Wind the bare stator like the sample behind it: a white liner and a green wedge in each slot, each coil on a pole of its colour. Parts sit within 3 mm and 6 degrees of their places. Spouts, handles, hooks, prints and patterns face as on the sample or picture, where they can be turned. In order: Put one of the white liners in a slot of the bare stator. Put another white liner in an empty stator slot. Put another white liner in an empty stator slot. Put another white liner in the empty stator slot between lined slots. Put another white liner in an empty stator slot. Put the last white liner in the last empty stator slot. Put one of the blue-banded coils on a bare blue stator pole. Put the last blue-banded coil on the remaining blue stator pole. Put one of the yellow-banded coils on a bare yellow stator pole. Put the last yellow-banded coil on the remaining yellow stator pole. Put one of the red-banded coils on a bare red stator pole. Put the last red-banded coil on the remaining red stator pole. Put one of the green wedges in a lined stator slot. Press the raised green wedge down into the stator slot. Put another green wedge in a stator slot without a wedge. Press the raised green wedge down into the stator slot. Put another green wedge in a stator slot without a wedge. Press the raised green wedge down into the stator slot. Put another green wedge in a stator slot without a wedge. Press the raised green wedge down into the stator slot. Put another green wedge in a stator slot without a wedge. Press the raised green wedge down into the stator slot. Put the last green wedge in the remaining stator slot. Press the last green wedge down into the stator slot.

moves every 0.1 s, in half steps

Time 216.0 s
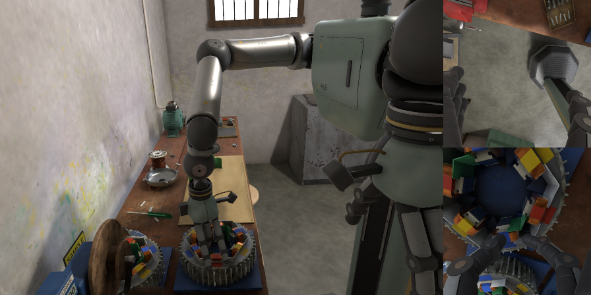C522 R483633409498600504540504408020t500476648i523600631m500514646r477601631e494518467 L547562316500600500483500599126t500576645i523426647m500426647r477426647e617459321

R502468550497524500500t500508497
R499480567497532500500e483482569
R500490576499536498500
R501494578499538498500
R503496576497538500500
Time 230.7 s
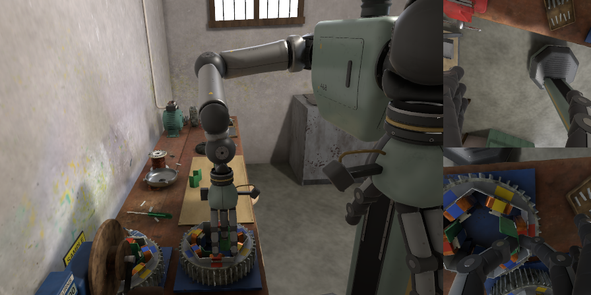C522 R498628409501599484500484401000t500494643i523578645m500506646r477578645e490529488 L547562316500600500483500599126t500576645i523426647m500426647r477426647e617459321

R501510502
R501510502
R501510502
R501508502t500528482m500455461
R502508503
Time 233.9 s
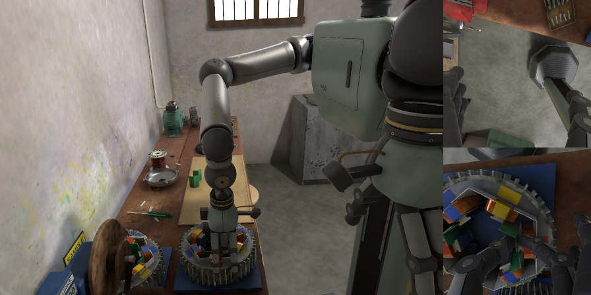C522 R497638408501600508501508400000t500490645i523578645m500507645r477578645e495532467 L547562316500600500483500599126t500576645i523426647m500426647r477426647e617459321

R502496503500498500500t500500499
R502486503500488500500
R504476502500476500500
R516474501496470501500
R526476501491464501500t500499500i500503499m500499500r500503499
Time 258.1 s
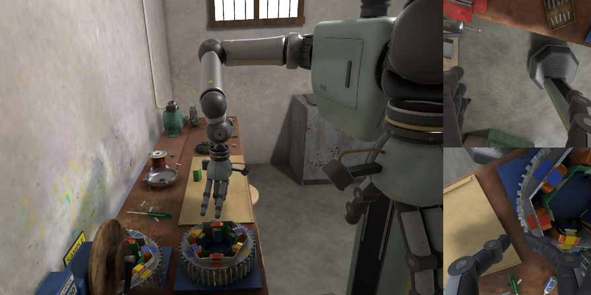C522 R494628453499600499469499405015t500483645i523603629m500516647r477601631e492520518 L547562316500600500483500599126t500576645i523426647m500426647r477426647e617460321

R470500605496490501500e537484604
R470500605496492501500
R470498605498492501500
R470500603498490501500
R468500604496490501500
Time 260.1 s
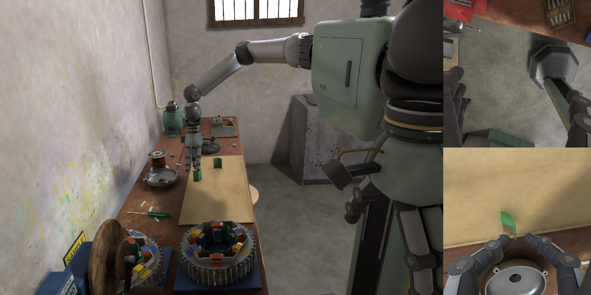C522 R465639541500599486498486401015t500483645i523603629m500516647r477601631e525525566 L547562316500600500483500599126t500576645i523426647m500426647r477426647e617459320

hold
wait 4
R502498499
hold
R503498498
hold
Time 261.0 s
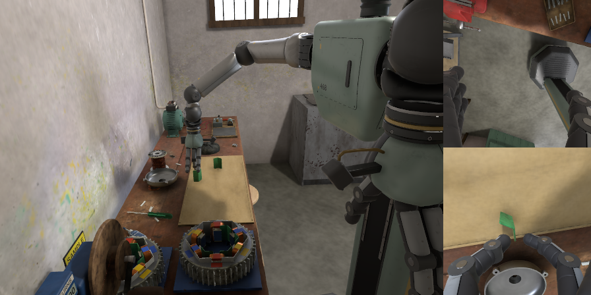C522 R465640541499599487498487401015t500483645i523603629m500516647r477601631e525525566 L547562316500600500483500599126t500576645i523426647m500426647r477426647e617459320

R502498499
hold
R500506500500502500500
R501522502502504499500
R501528502
R503524500
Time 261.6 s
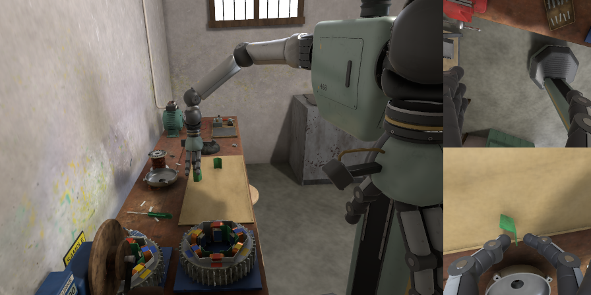C522 R465644541500599487496487401015t500483645i523603629m500516647r477601631e524526565 L547562316500600500483500599126t500576645i523426647m500426647r477426647e617459320

R503514500
R503506500
hold
R502498499
hold
Rt500504500m500496500r500502498
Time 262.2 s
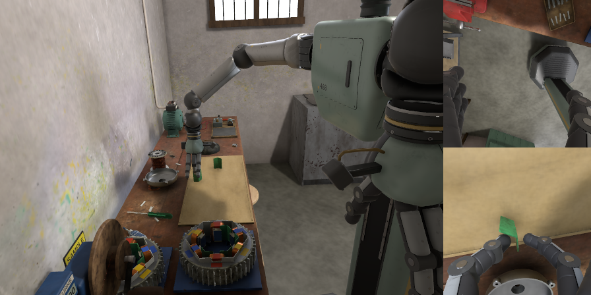C522 R465646541500599487496487401015t500483645i523603629m500516647r477601631e523527564 L547562316500600500483500599126t500576645i523426647m500426647r477426647e617459320

Rt500506500m500495500
Rm500494500
Rt500506500m500494500
Rt500506500m500494500
Rt500506500m500494500
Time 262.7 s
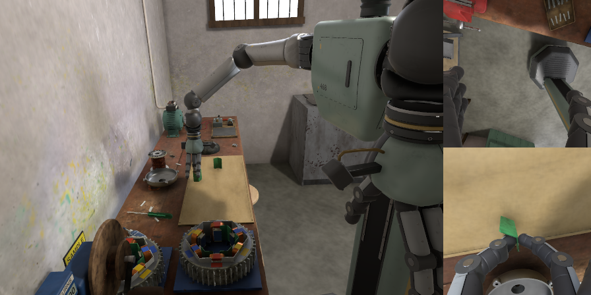C522 R465646541500599487496487401000t500490645i523603629m500508647r477600631e523527564 L547562316500600500483500599126t500576645i523426647m500426647r477426647e617459320

Rt500507497i500499501m500490495r500502498
Rt500518490i500495504m500472483r500499500
Rt500528481i500494505m500458467r500496503
Rt500531478i500494505m500456462r500494505
Ri500494505m500455463r500495504
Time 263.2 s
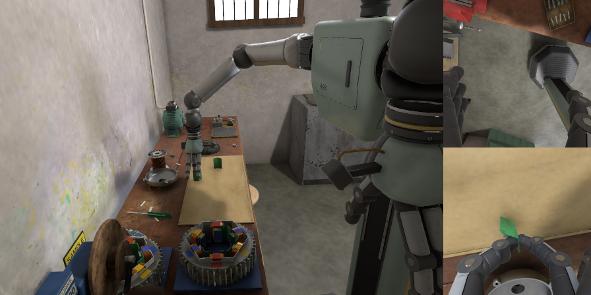C522 R465646541500599487496487401000t500494644i523597634m500506646r477593637e523527564 L547562316500600500483500599126t500576645i523426647m500426647r477426647e617459320

R503494500i500494505r500497502
R503486500t500529480i500493505r500497502
R502472499i500493505
R502460499i500496503m500455462r500497502
R502444499i500496502r500497502
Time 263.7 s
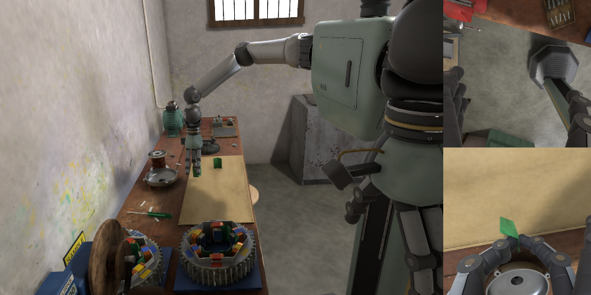C522 R465641541500599487496487401000t500494644i523589640m500506646r477590639e525525566 L547562316500600500483500599126t500576645i523426647m500426647r477426647e617459320

R503428498i500499501
R503430493500492500500e513470508
R504444485500478500500i500498501
R505458477499468498500i500499500
R507466468499462498500
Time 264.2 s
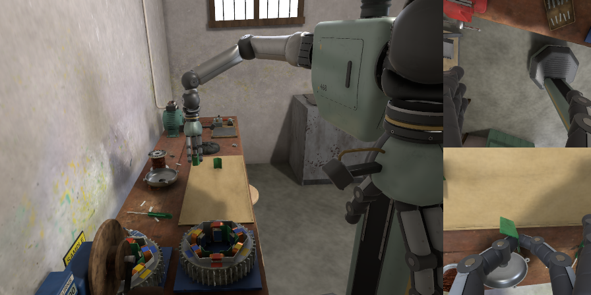C522 R466624537502599487513487402000t500494644i523586642m500506646r477587641e528519568 L547562316500600500483500599126t500576645i523426647m500426647r477426647e617460321

R507476461502462499500i500498501
R509482457502462499500i500495502
R510486456500462500500
R510490456500462500500
R509494454500462500500i500496502
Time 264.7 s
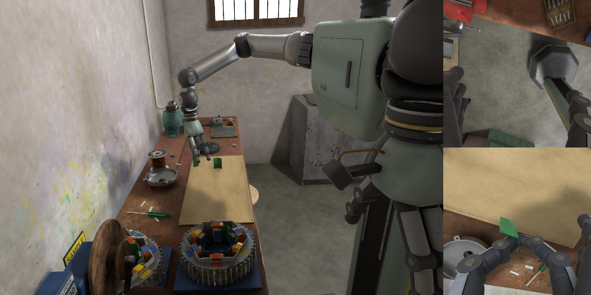C522 R468620526506599489548488413000t500494644i523581643m500506646r477587641e523517565 L547562316500600500483500599126t500576645i523426647m500426647r477426647e617460321

R509496454500462500500
R509498454500464500500e473490475
R511498453500464500500e473490475
R511498453500462500500e474494477
R510498456500462500500e474492477
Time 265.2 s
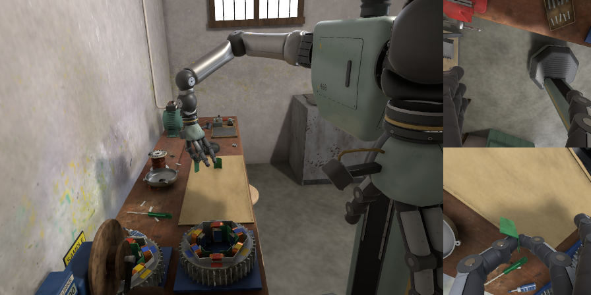C522 R470620514509599492573488433000t500494644i523578645m500506646r477587641e517515559 L547562316500600500483500599126t500576645i523426647m500426647r477426647e617459320

R510498456500462500500e473492473
R509498454500462500500e473492473
R512500455500464500500e473496470
R509498454498464501500e473492465
R509498454500462500500e473494470
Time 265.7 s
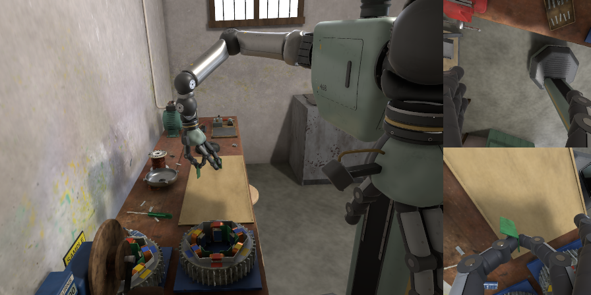C522 R473620500511599496593488466000t500494644i523578645m500506646r477587641e510513551 L547562316500600500483500599126t500576645i523426647m500426647r477426647e617460321

R509496454500462500500e473496465
R510500456500462500500e473494463
R510500456500462500500
R509496454500462500500
R511498453500462500500
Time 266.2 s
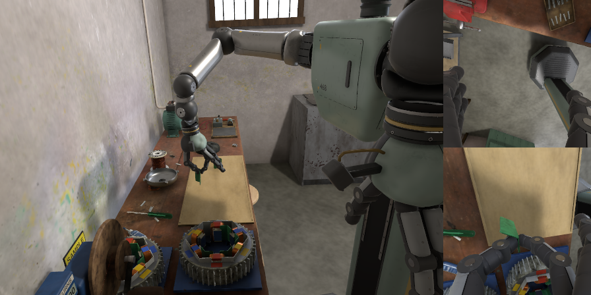C522 R475620488512599501599488501000t500494644i523578645m500506646r477587641e503511541 L547562316500600500483500599126t500576645i523426647m500426647r477426647e617460321

R512500455498464501500
R510498456498464501500
R509498457500464500500
R509498454500462500500
R510498456500462500500
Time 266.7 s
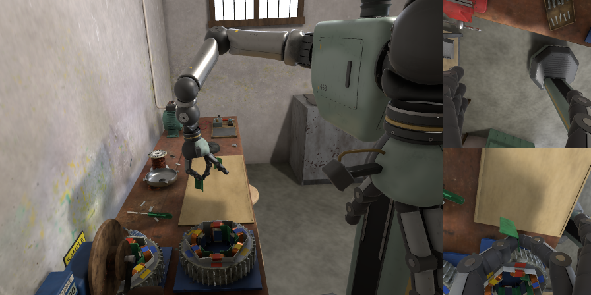C522 R477620477511599504594488533000t500494644i523578645m500506646r477587641e497510530 L547562316500600500483500599126t500576645i523426647m500426647r477426647e617460321

R510498456500462500500e481492450
R512500455500462500500e483488448
R510500456500462500500
R511498457500464500500
R510498456498464501500
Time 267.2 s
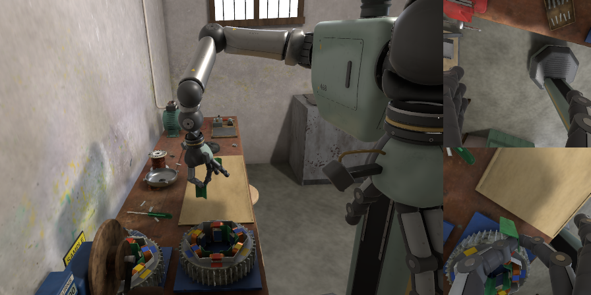C522 R480620463509599508574488566000t500494644i523578645m500506646r477587641e493508517 L547562316500600500483500599126t500576645i523426647m500426647r477426647e617460321

R510498456498462501500
R510498456500462500500
R510498456500462500500
R510500456500464500500
R510500456500462500500
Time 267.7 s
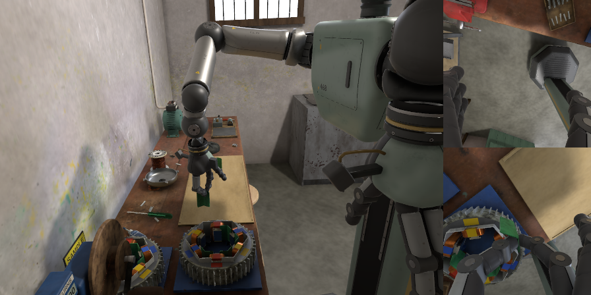C522 R482620450505599511546488588000t500494644i523578645m500506646r477587641e491507504 L547562316500600500483500599126t500576645i523426647m500426647r477426647e617460321

R511500457500462500500
R510502459498464501500
R510506459497464500500
R509508461499466498500
R508508467500468500500
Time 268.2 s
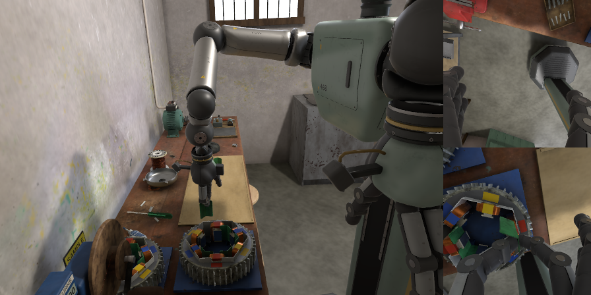C522 R485622439502599512514488598000t500494644i523578645m500506646r477587641e490507492 L547562316500600500483500599126t500576645i523426647m500426647r477426647e617460321

R509512474498474501500
R506516481498482501500
R505518489500490500500
R503520498e500510480
R503514500
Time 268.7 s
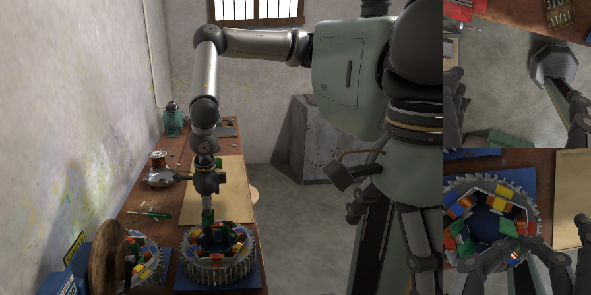C522 R486626435500599512502488599000t500494644i523578645m500506646r477587641e491509485 L547562316500600500483500599126t500576645i523426647m500426647r477426647e617459321

hold
R501500502
Rt500528481m500455461
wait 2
R502498503
R502498506
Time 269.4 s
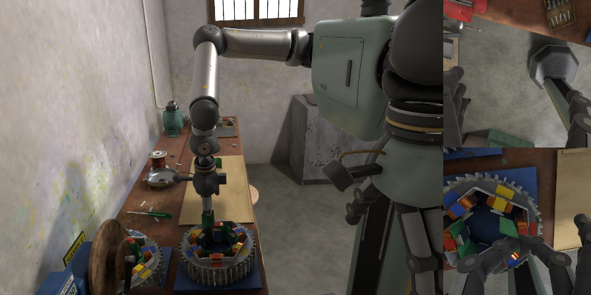C522 R486627435500599512502488599000t500494644i523578645m500506646r477587641e491509485 L547562316500600500483500599126t500576645i523426647m500426647r477426647e617459320

hold
hold
hold
R501506502503496500500
R500510500507496500500
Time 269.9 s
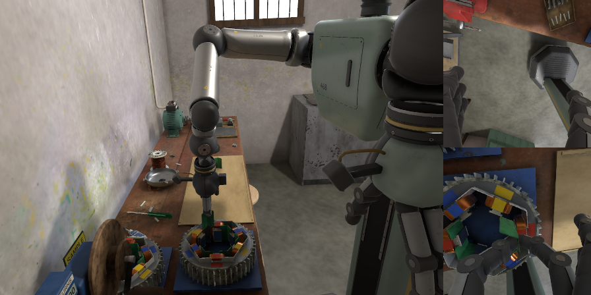C522 R485628435500599512501488599000t500494644i523578645m500506646r477587641e491509484 L547562316500600500483500599126t500576645i523426647m500426647r477426647e617459320

R500512500506498501500
R501510502
R502506503
R502502503500500500500
hold
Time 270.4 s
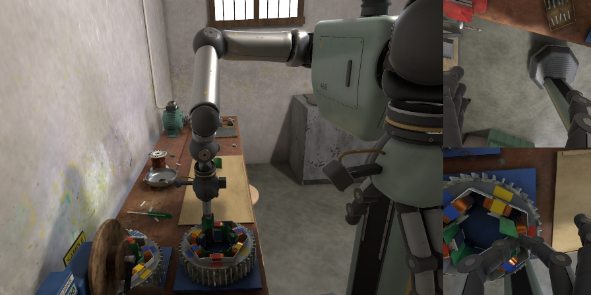C522 R485630435500599515500485599000t500494644i523578645m500506646r477587641e491511481 L547562316500600500483500599126t500576645i523426647m500426647r477426647e617459320

hold
R501500502500498500500
R501502502500496500500
R501502502
R501504502
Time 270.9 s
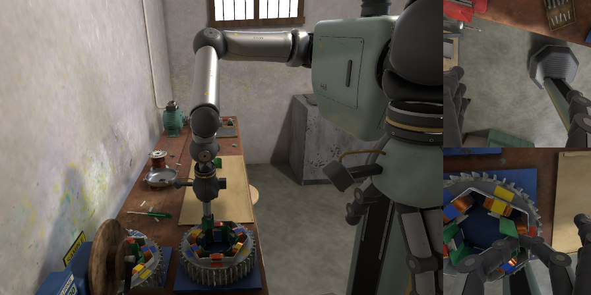C522 R485631435500599515498485599000t500494644i523578645m500506646r477587641e491511481 L547562316500600500483500599126t500576645i523426647m500426647r477426647e617459320

R502506503
R502506503
R502506503
R502508503
hold
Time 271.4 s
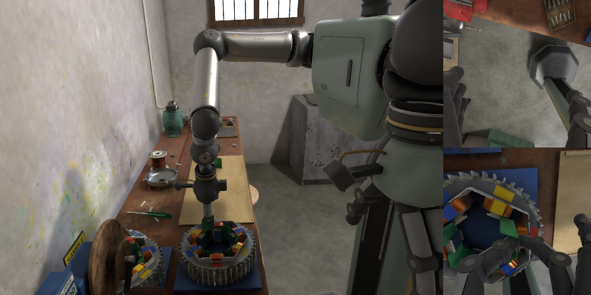C522 R485632435500599515498485599000t500494644i523578645m500506646r477587641e491512481 L547562316500600500483500599126t500576645i523426647m500426647r477426647e617459320

hold
hold
R502510503487500499500
R501516504474500499500
R500518507467500499500
R501518509470500499500e496528584
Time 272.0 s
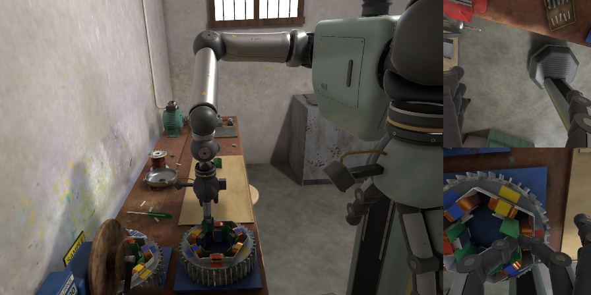C522 R485633434500600500498500600000t500493644i523578645m500506645r477587641e490514492 L547562316500600500483500599126t500576645i523426647m500426647r477426647e616459320

R503516508482500498500
R502512506493500500500
hold
hold
R502516506t500530481m500457464
